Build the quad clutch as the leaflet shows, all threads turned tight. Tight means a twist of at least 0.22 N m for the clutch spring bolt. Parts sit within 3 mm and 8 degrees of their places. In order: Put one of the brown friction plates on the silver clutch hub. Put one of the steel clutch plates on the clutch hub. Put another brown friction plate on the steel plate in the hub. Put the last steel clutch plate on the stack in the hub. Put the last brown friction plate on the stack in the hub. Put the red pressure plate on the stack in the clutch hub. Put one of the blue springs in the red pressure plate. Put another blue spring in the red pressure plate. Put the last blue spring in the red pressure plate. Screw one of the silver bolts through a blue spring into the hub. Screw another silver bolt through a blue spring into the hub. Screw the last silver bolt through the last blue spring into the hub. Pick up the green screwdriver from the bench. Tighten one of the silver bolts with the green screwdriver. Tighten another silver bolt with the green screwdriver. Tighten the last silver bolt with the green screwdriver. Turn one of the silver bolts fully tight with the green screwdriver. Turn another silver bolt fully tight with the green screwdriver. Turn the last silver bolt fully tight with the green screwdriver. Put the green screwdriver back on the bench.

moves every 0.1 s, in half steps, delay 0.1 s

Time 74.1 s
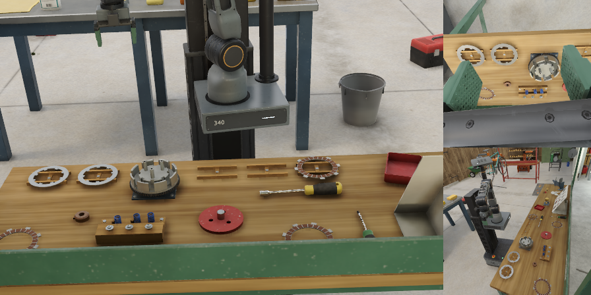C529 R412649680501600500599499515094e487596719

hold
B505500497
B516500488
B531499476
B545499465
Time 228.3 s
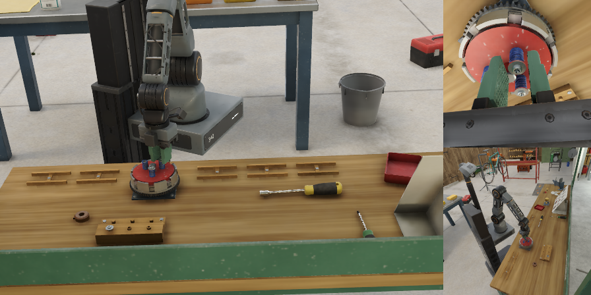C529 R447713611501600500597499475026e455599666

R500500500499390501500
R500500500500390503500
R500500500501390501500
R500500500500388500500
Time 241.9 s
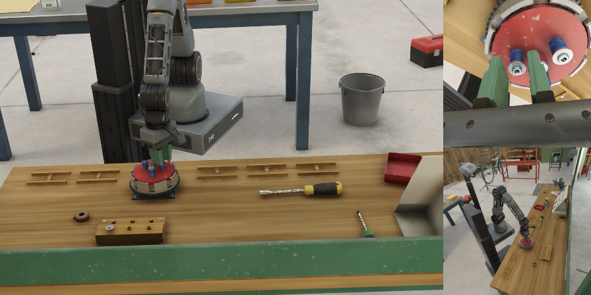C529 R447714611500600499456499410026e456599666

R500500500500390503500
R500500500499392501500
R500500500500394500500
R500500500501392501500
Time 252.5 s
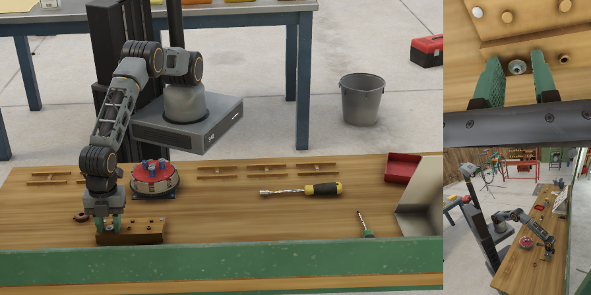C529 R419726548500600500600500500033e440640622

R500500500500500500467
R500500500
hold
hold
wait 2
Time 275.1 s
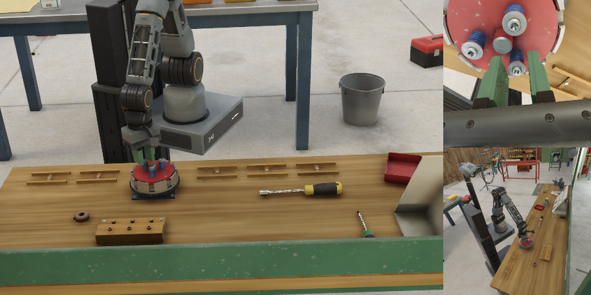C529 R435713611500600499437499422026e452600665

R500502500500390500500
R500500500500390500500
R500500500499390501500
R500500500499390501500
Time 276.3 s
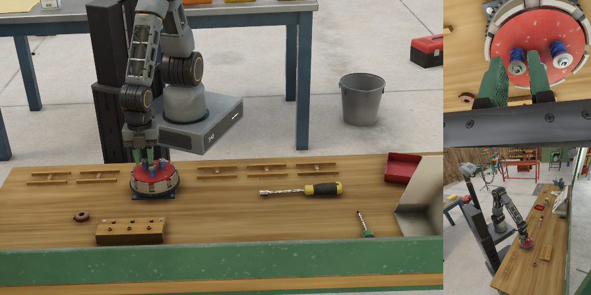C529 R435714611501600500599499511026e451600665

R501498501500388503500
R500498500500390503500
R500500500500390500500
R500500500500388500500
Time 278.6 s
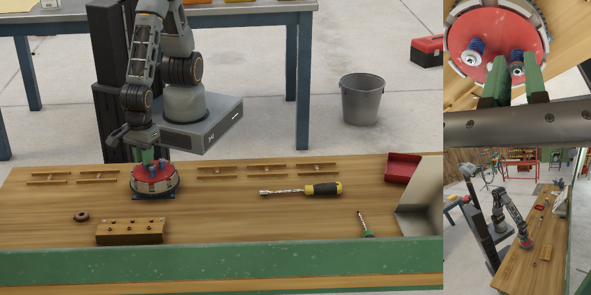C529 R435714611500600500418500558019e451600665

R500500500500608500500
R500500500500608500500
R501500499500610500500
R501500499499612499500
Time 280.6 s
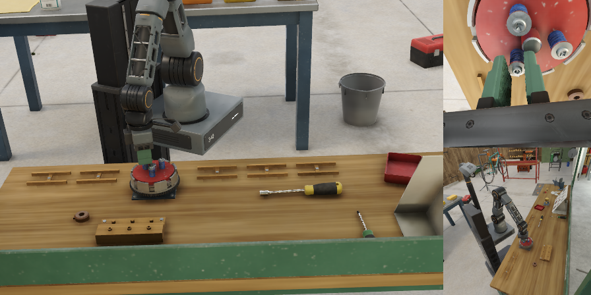C529 R435714611500600500512500401019e451600665

R499500499499612499500
R500500500500612500500
R500500500500612500500
R500500500500610500500
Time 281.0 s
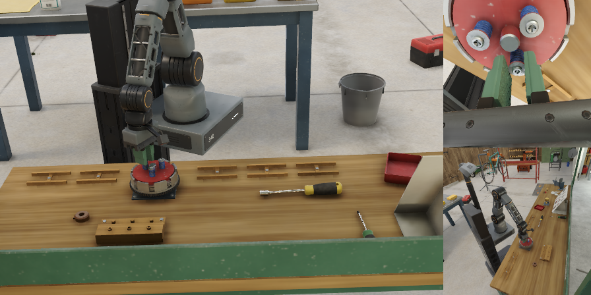C529 R435714611500600500427500431019e451600665

R500500500500610500500
R500500500500602500510
R500500500500566500507
R500500500499524499500
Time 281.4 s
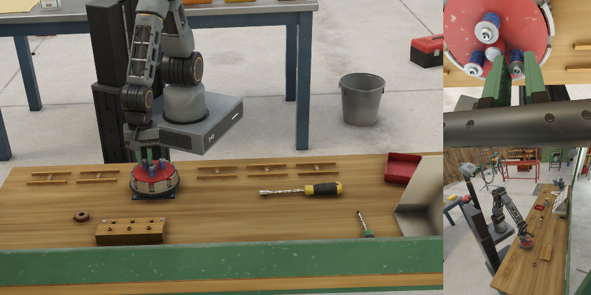C529 R435714611500600500400500494019e451600665

hold
R500500500500494500500
R500500500501456501500
R500500500501418501500
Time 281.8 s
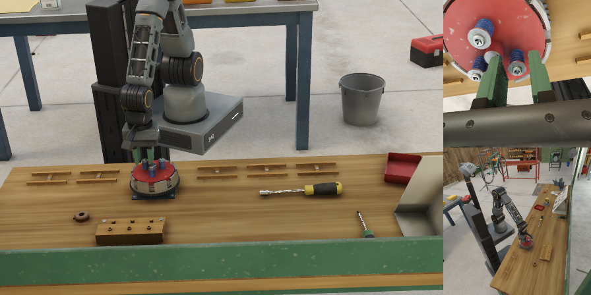C529 R435714611500600499400500499026e451600665

R500500500500400500500
R500500500500394500500
R500500500500396500500
R500500500500396500500
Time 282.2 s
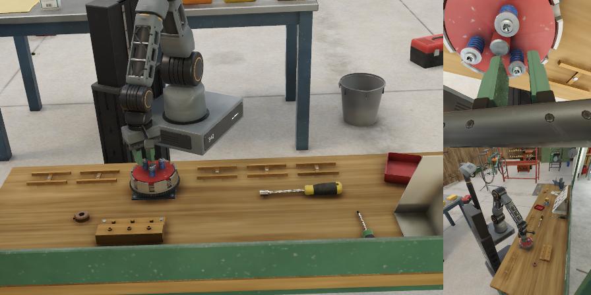C529 R435714611500600500420500440026e451600665

R500500500500396500500
R500500500499396501500
R500500500499394501500
R500500500501396501500
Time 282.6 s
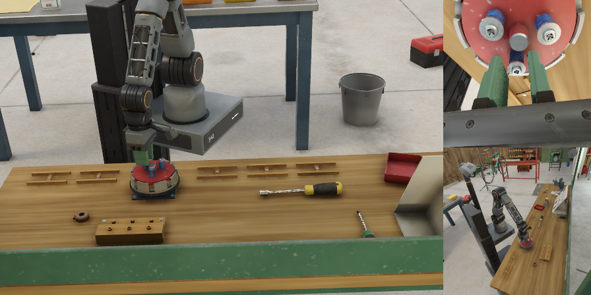C529 R435714611501600499495499400026e451600665

R500500500501398501500
R500500500500396500500
R500498500500396500500
R500498500500396500500
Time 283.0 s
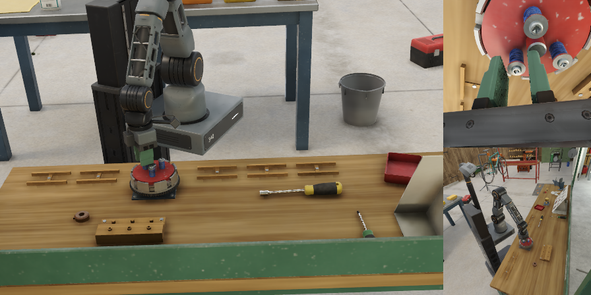C529 R435714611501600500566500425026e451600665

R500500500499398501500
R500500500499396501500
R500500500501396501500
R500500500501402501500
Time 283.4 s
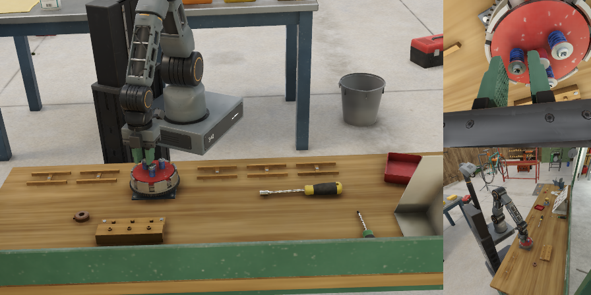C529 R435714611500600500600500492026e451600665

R500500500500438500500
hold
hold
R500500500500500500474
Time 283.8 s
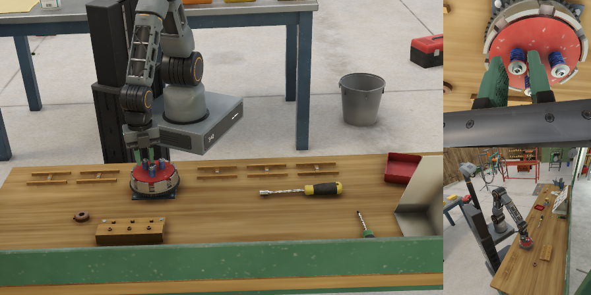C529 R435714611500600500596499529026e451600665

hold
hold
hold
hold
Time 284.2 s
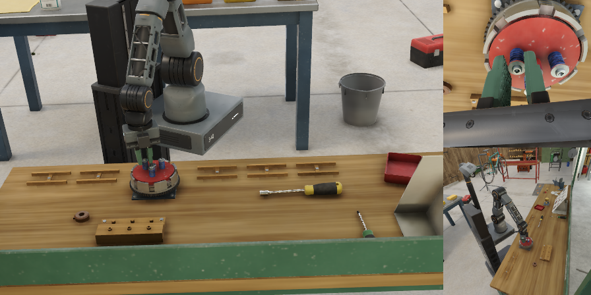C529 R435714611500600500596499529019e451600665

hold
R500500500500546500500
R500500500500592500500
R500500500500610500500
R500500500500610500500
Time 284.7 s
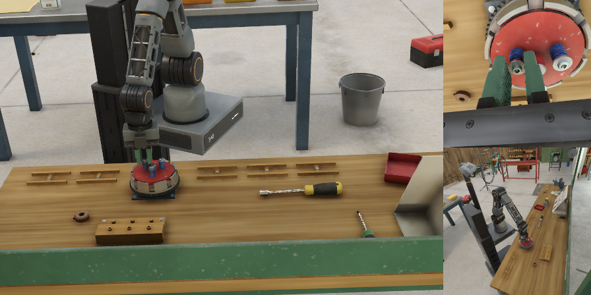C529 R435714611500600500600500497019e451600665

R500500500501612499500
R500500500501612499500
R500500500500610500500
R500500500500610500500
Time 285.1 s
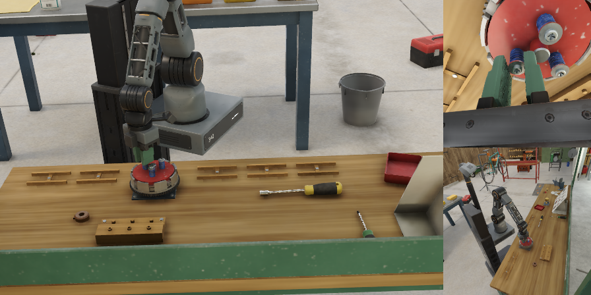C529 R435714611501600501558500419019e451600665

R500500500500610500500
R501500499500606500500
R501500499500592500500
R501500499500576500500
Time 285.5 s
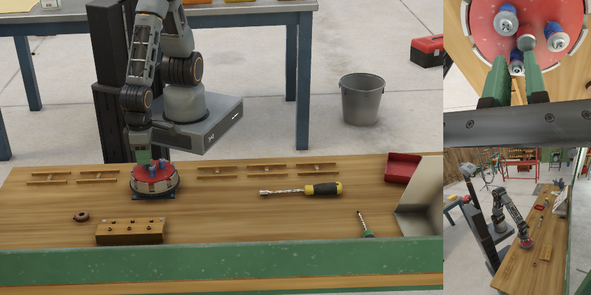C529 R435714611500600501483501401019e451600665

R501500499500566500500
R501500499500564500500
R501500499499564499500
R500500500499566499500
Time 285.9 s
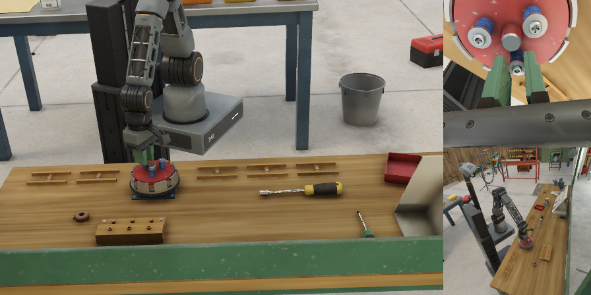C529 R435714611500600501438501421019e451600665

R500500500500566500500
R500500500501562499500
R500500500501548499500
R500500500500532500500
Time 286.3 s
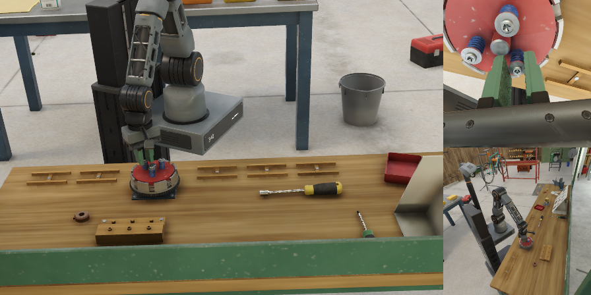C529 R435714611501600500410501457019e451600665

R500500500500524500500
R500500500500522500500
R500500500500522500500
R500500500500522500500
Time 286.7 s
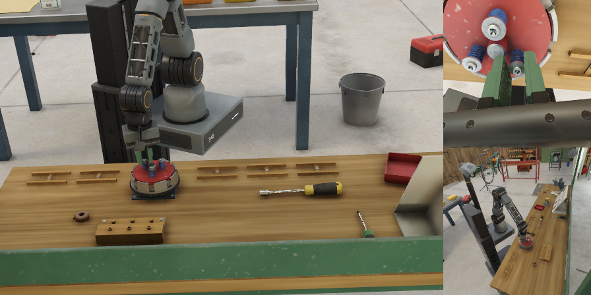C529 R435714611501600500403501474019e451600665

R500500500500520500500
R500500500500522500500
R500500500500522500500
R500500500500522500500
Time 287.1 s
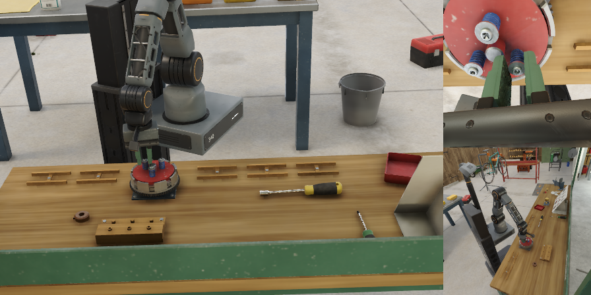C529 R435714611501600500401501490019e451600665

R500500500500522500500
R500500500500520500500
R500500500500514500500
hold
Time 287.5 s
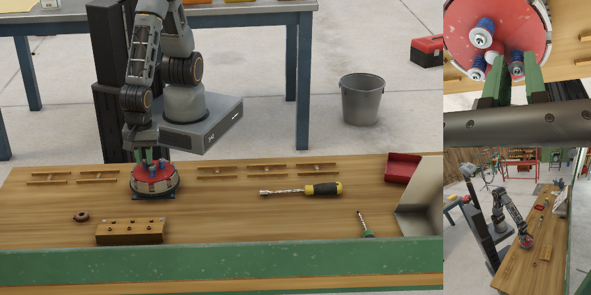C529 R435714611501600500400501504019e451600665

hold
R500500500500500500510
R500500500500500500508
hold
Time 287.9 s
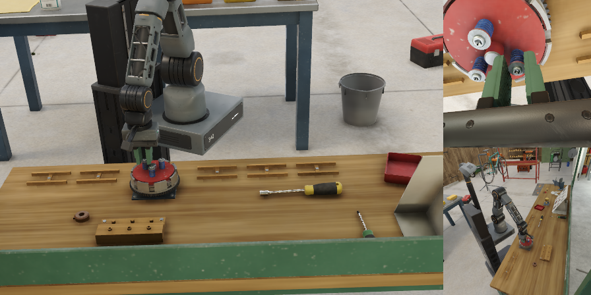C529 R435714611501600500400501505020e451600665

hold
R500498500
R501484501
R501470501500496500500
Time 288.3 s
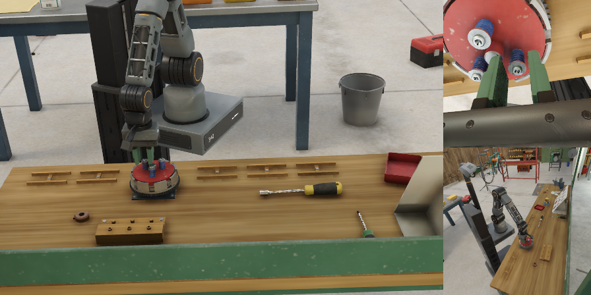C529 R435713611501600500400501505027e452600666

R503472497500484500500
R504484496501472501527
R506494495501458501500
R509498495500448500500
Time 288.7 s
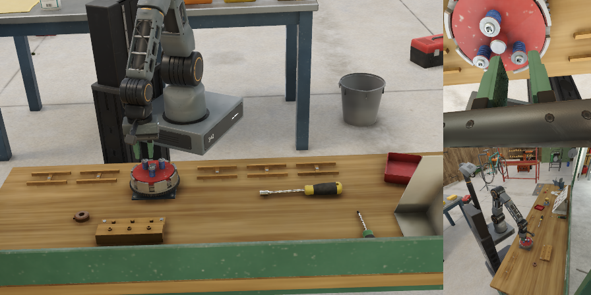C529 R436708610500600501401500485027e453599668

R510500493500442500500
R512500492499438501500
R512500495499438501500
R512500495500438500500
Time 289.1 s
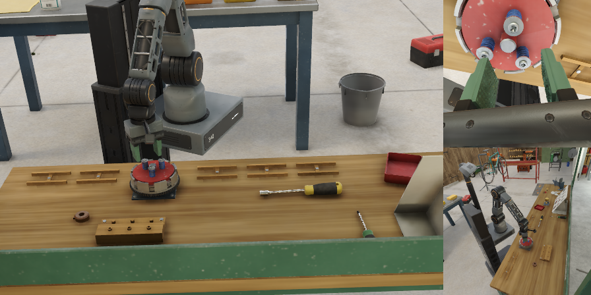C529 R438708609500600500417500444054e453599668

R510500493500436500500
R512500492500438500500
R512500492500438500500
R510500493500438500500
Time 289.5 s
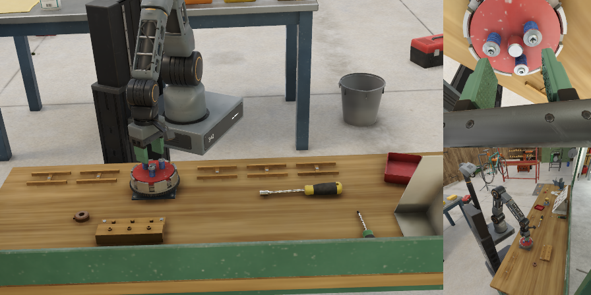C529 R440708608500600500446500416054e454599667

R507500493499444501500
R509500495499450501500
R507500496500464500500
R503500497500478500500
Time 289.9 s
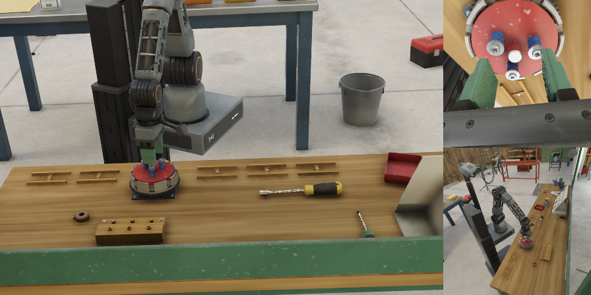C529 R442709606500600500486499401054e454599666

R501500499500488500500
hold
hold
hold
B500500505
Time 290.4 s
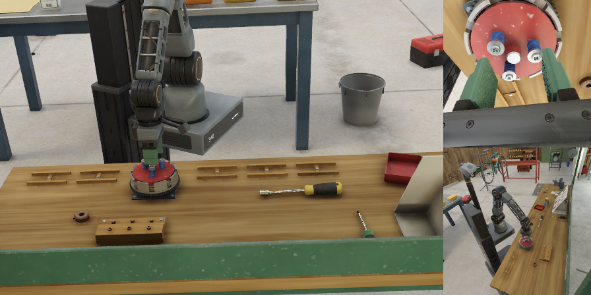C529 R442709606500600499491499400054e454599666

B500500519
B500500538
B500500553
R503500500 B500500557
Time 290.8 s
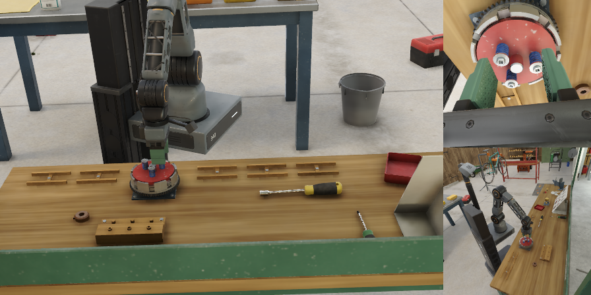C529 R451709606500600499500499400054e457599667

B500500551
B500500537
B500500519
R497498500 B505500509
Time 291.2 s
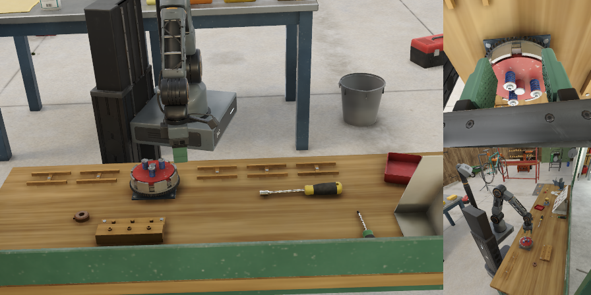C529 R462709608500600499512499401054e461599669

B516500515
B530501530
B542502546
R504502499 B552503556
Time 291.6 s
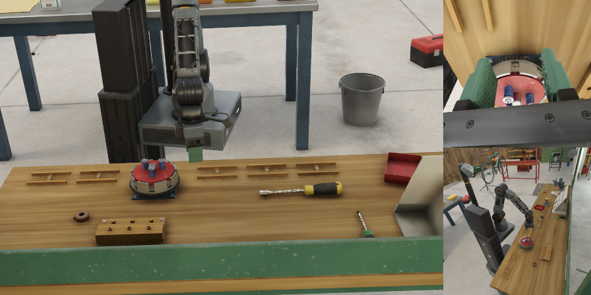C529 R480708606500600499520499402054e474599668

B558503561
R503500500 B562504564
B562504565
B561504564
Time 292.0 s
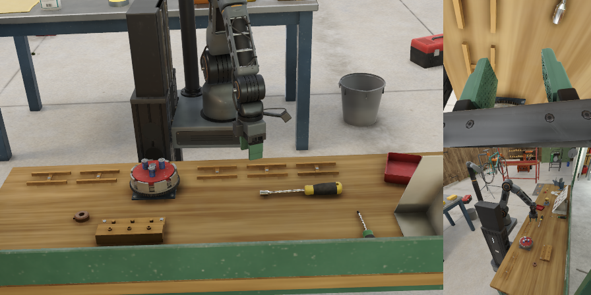C529 R522708610500600499539499408054e505599669

B555503555
B547502547
B536501536
B523501524
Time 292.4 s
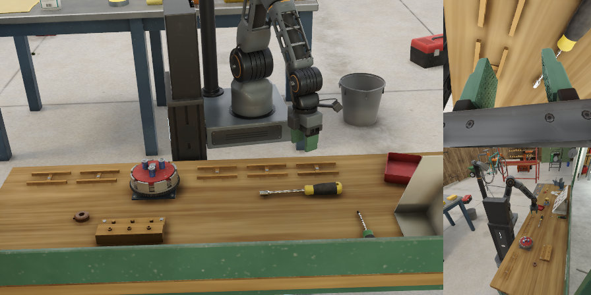C529 R555709618500600499552500414054e528599674

B510500509
R496500498 B501500493
B499500475
R497500500 B499500458
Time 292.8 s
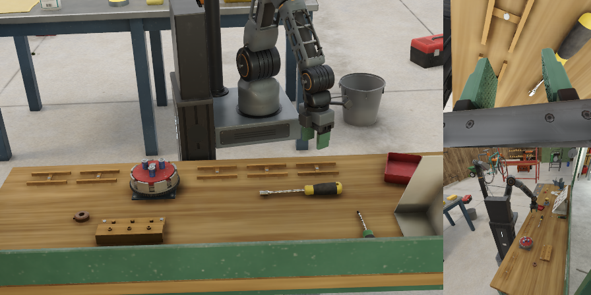C529 R555708618500600499551499414054e530599674

B500500445
R499500499500502500500 B500500436
B500500431
R500500500 B500500432
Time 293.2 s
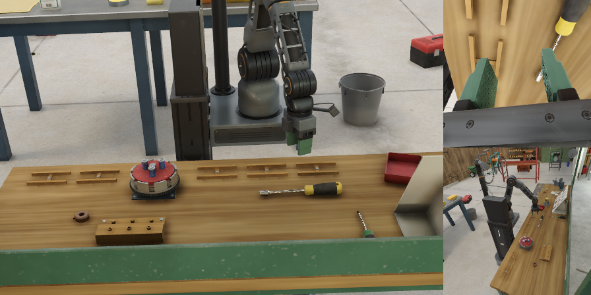C529 R541709610500600499533499406054e526599670

B500500437
B500500448
B500500462
B500500479
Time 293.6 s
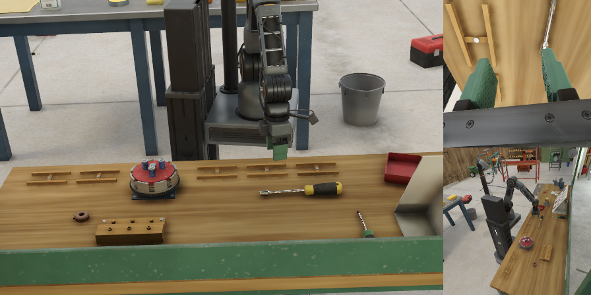C529 R528709606500600499519500402054e523599667

hold
R503500500
hold
R500500500500498500500
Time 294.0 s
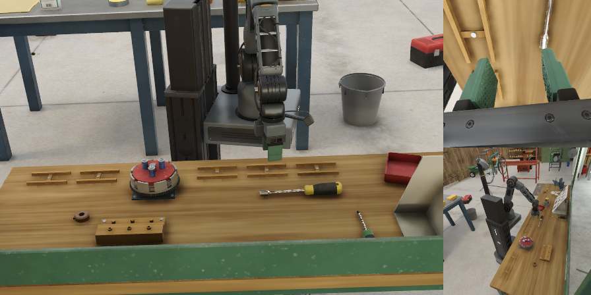C529 R526709605500600499517499401054e522599667

hold
hold
hold
R505500493500490500500
R511500485497476500500
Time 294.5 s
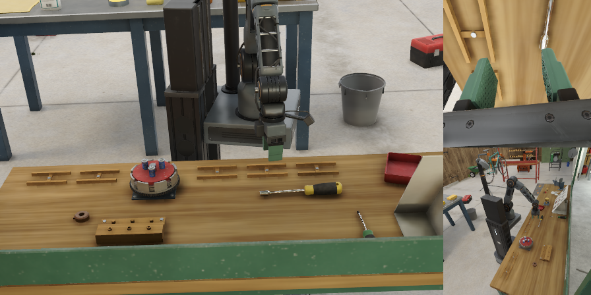C529 R526709605500600499518499402054e522599666

R517500477496462501500
R520500471496452501500
R524500464494442503500
R527502461494438503500
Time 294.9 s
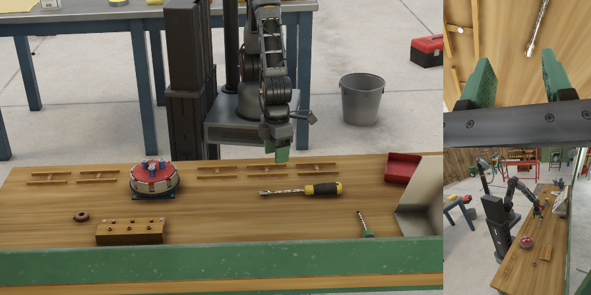C529 R530709600500600497547497412054e523601663

R529500460493434504500
R529500460493434504500
R527500461493436504500
R527502461494436505500
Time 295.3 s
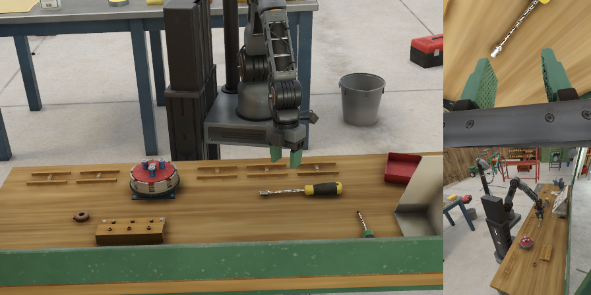C529 R536709592500600492583495444054e526603658

R527500461493436507500
R527500461494436508500
R529500460494436508500
R529500460494436508500
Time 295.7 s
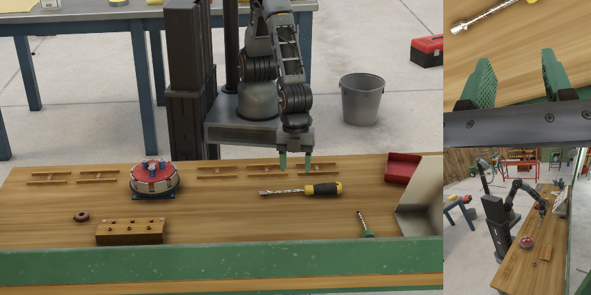C529 R542709583500599488599499489054e528606653

R527500461493436510500
R527500461493436510500
R527500461493436510500
R527500461494436511500
